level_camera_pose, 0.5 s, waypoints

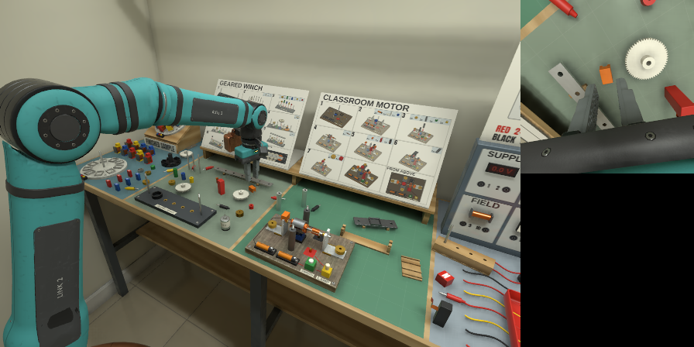R -27 495 870, 0 100 0, -77 0 -64, 24. Camera 558, 0 49 87, 100 -1 0
R493624467500600500423500436024

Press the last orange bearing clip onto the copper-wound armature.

R493635468500600500421500439024
